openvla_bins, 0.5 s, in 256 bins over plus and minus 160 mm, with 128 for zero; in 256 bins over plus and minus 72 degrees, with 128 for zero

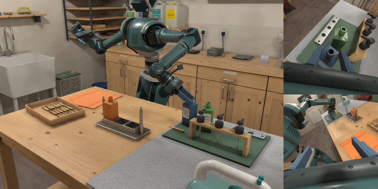R -334 -359 1770, 65 53 -55, -76 42 -50, 110. L 223 23 1209, 75 65 -7, -36 32 -88, 46. Base. Camera 565, -1 -94 -33

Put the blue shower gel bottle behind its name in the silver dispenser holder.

128 128 128 128 128 128 255 128 128 128 128 128 128 28 128 128 128
